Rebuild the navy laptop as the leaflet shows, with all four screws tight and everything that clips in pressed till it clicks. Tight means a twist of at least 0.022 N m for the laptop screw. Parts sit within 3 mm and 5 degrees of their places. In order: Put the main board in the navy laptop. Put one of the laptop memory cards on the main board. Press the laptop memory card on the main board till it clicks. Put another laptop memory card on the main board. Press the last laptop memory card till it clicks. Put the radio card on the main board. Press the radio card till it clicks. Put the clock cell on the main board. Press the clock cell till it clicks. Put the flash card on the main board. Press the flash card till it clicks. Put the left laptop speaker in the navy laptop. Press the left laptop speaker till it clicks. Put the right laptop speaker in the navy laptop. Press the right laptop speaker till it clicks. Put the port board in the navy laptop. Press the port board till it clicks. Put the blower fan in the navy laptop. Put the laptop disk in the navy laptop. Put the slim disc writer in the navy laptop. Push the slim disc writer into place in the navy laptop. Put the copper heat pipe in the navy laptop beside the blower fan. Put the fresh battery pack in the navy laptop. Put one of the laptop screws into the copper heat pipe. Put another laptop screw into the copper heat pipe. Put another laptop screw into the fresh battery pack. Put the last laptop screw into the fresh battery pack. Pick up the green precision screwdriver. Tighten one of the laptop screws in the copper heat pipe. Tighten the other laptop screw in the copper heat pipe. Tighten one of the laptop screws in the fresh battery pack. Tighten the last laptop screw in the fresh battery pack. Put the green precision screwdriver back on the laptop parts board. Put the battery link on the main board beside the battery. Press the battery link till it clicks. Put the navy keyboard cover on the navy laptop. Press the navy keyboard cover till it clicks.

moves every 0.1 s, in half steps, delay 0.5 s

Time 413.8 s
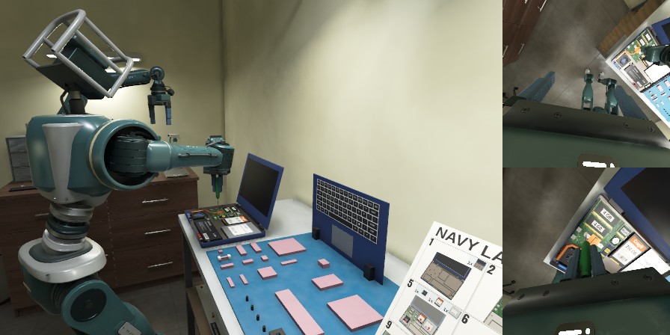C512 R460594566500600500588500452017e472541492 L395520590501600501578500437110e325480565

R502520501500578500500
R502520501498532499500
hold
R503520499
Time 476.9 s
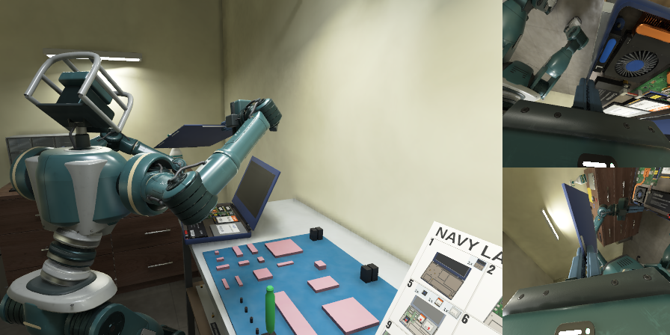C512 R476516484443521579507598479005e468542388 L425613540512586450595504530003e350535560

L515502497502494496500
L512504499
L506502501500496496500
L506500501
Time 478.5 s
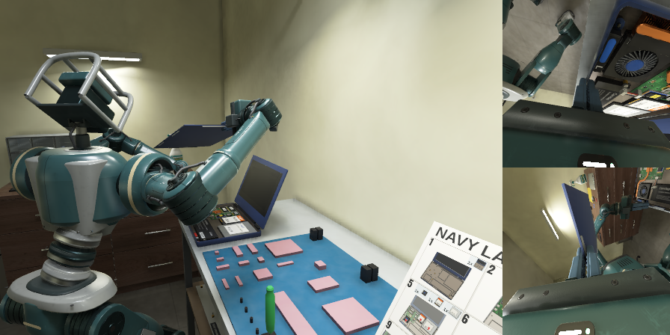C512 R476516483443521579507598479005e468542388 L431614537518586451593501536011e353535559

L499462502
L498460508
L492462529498496495500
L485468551495492488500e456494515
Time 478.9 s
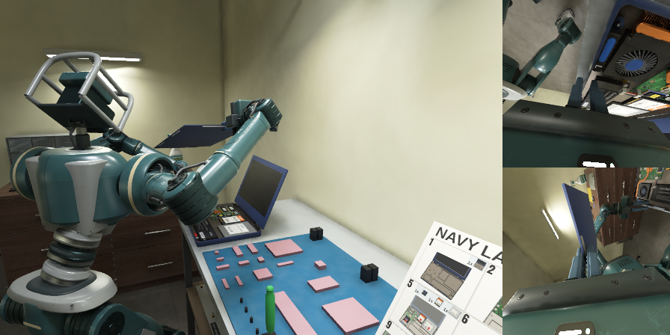C512 R476516484443521579507598479005e468542388 L431613537518585451593501537015e353535559

L478474572495490484500e446504522
L476476585496490482500e443512522
L474476590496488482500
L474474590496488482500
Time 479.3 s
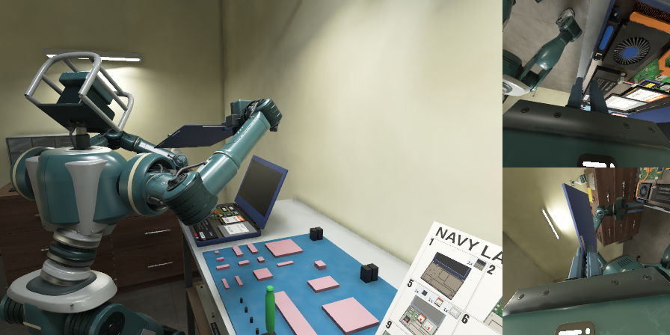C512 R476516483443521579507598479005e468542388 L431605540520585451593500538015e350531560

L474474590496488482500
L474474590496490482500
L474474590497490480500
L476476585498490481500e476522508
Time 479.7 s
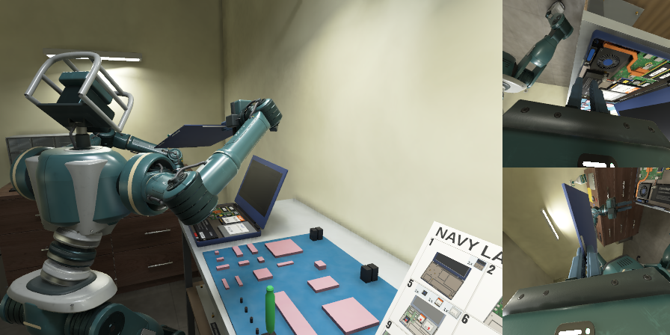C512 R476516483443521579507598479005e468542388 L426599557534580450589490545015e338533564

L482482565498490486500e487512504
L489488544497494492500
L495494522
L498496508501498498500
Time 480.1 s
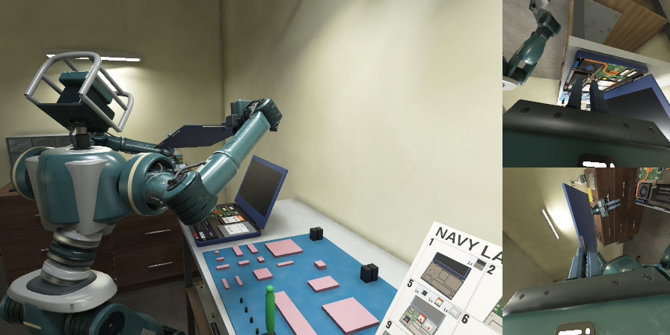C512 R476516483443521579507598479005e468542388 L421594576548573451583480552015e329539567

hold
hold
hold
R501512507502502501500
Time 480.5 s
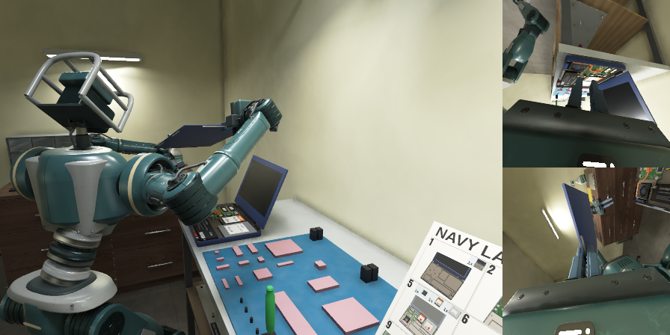C512 R476516484443521579507598479005e468542388 L418591586555568452579475556015e328541568

R500530513502504501500
R500550522502506501500
R501562528501508498500
R502570530499508497500
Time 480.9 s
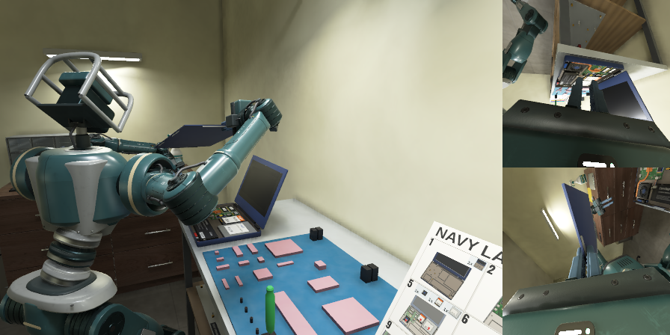C512 R476516484443521579507598479005e468542388 L418591586556568453578474557015e327541568

R502570530499508497500
R501570532501508498500
R502570530501508498500
R502570530501508498500
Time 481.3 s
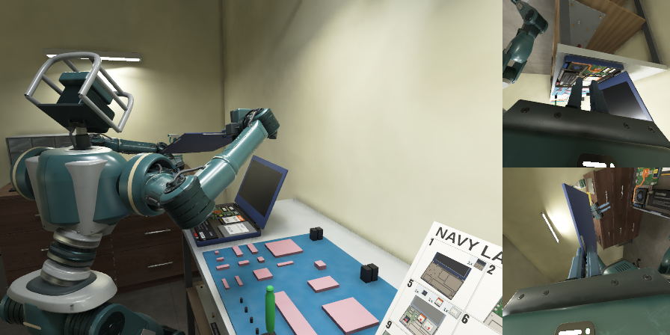C512 R476526488447521582507598479005e466545387 L418591586556568453578474557015e327541568

R502570530499508497500
R502570530499506497500
R500570530499506497500
R501570528501508498500
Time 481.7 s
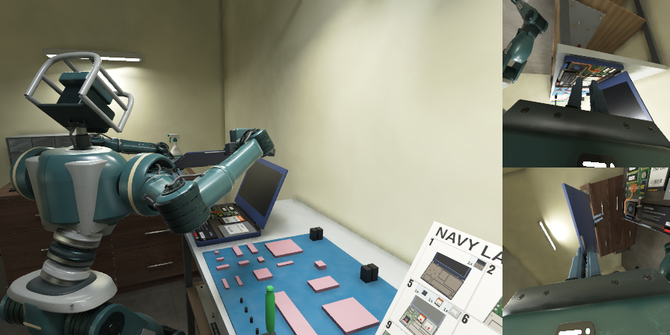C512 R477541495453524585508597477005e464547386 L418591586556568453578474557015e327541568

R501566525500508500500
R500558518500504500500
R501548512e512512504
R500540504502500501500e506516501
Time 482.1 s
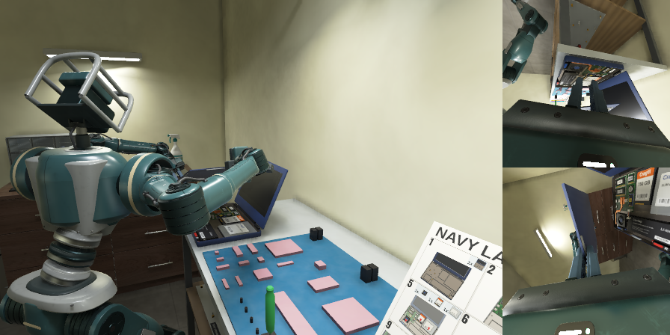C512 R477556501459526587510596475005e466547386 L418591586556568453578474557015e327541568

R501538503e504516500
R500534500e503516499
R500530500e503512499
R500516500e502508501
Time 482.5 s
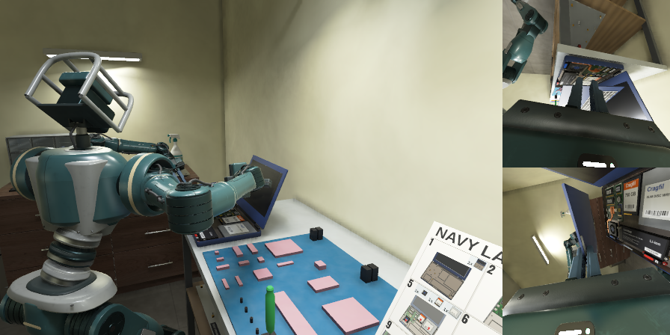C512 R477569505462528588510596474005e468548388 L418591586556568453578474557015e327541568

Re500508500
hold
hold
hold
